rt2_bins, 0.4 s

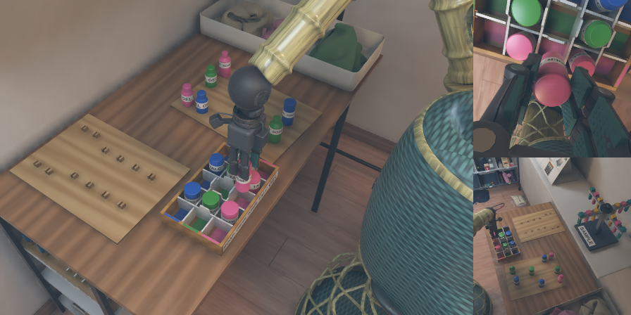R 456 228 981, 0 0 -100, 17 -99 0, 35. Camera 58 753 1726, 42 -53 -74, -76 -65 3

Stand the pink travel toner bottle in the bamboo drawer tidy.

0 128 129 113 128 128 128 180
